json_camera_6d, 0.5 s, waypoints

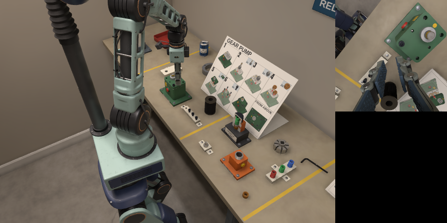R 49 -151 1249, 6 70 71, 6 -71 70, 23. Base. Camera 1805, -6 -70 -71
{"arm": {"position": [0.049, -0.151, 1.249], "rotation": [-0.996, -0.003, 0.087, 0.063, -0.711, 0.700], "gripper": 0.023}, "base": [0.000, 0.000, 0.000]}

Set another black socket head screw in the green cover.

{"arm": {"position": [0.069, -0.127, 1.230], "rotation": [-0.870, 0.384, -0.311, -0.490, -0.599, 0.634], "gripper": 0.023}, "base": [-0.001, 0.000, 0.000]}
